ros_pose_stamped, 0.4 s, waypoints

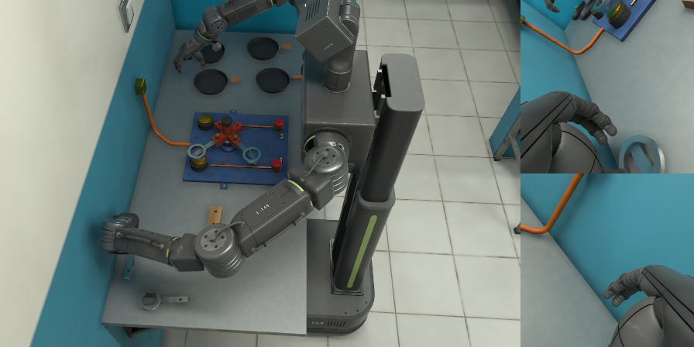R 502 -394 118, 0 0 -100, 97 26 0, 68, tips 13 -1 105, 20 80 105, 5 80 105, -8 34 55, -18 33 50. L 592 238 55, 16 0 -99, -1 100 0, 34, tips 13 -16 105, 20 -63 106, 5 -63 105, -8 -34 56, -18 -33 50. Base. Camera 191 899 1279, 3 -59 -81, -100 -5 0
right_pose: {position: {x: 0.5016, y: -0.3941, z: 0.1176}, orientation: {x: 0.610, y: 0.792, z: 0.002, w: 0.001}}
right_gripper: {position: 0.0678}
right_thumb: {thumb_x: 0.0128, thumb_y: -0.0008, thumb_z: 0.1045}
right_index: {index_x: 0.0197, index_y: 0.0796, index_z: 0.1054}
right_middle: {middle_x: 0.0051, middle_y: 0.0796, middle_z: 0.1052}
right_ring: {ring_x: -0.0082, ring_y: 0.0338, ring_z: 0.0553}
right_little: {little_x: -0.0177, little_y: 0.0328, little_z: 0.0504}
left_pose: {position: {x: 0.5918, y: 0.2384, z: 0.0551}, orientation: {x: -0.003, y: 0.997, z: 0.001, w: 0.080}}
left_gripper: {position: 0.0345}
left_thumb: {thumb_x: 0.0125, thumb_y: -0.0157, thumb_z: 0.1046}
left_index: {index_x: 0.0202, index_y: -0.0629, index_z: 0.1057}
left_middle: {middle_x: 0.0051, middle_y: -0.0626, middle_z: 0.1054}
left_ring: {ring_x: -0.0085, ring_y: -0.0335, ring_z: 0.0558}
left_little: {little_x: -0.0177, little_y: -0.0332, little_z: 0.0496}
base: {forward: 0.0000, left: 0.0000, turn_left: 0.000}

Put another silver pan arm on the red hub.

right_pose: {position: {x: 0.5021, y: -0.3938, z: 0.1174}, orientation: {x: 0.610, y: 0.792, z: 0.002, w: 0.001}}
right_gripper: {position: 0.0677}
right_thumb: {thumb_x: 0.0129, thumb_y: -0.0011, thumb_z: 0.1045}
right_index: {index_x: 0.0197, index_y: 0.0797, index_z: 0.1053}
right_middle: {middle_x: 0.0052, middle_y: 0.0793, middle_z: 0.1052}
right_ring: {ring_x: -0.0082, ring_y: 0.0338, ring_z: 0.0551}
right_little: {little_x: -0.0175, little_y: 0.0328, little_z: 0.0506}
left_pose: {position: {x: 0.5936, y: 0.2392, z: 0.0464}, orientation: {x: -0.002, y: 0.997, z: 0.001, w: 0.080}}
left_gripper: {position: 0.0492}
left_thumb: {thumb_x: 0.0125, thumb_y: -0.0056, thumb_z: 0.1046}
left_index: {index_x: 0.0202, index_y: -0.0730, index_z: 0.1057}
left_middle: {middle_x: 0.0051, middle_y: -0.0728, middle_z: 0.1054}
left_ring: {ring_x: -0.0086, ring_y: -0.0335, ring_z: 0.0557}
left_little: {little_x: -0.0174, little_y: -0.0332, little_z: 0.0495}
base: {forward: -0.0002, left: -0.0001, turn_left: 0.000}
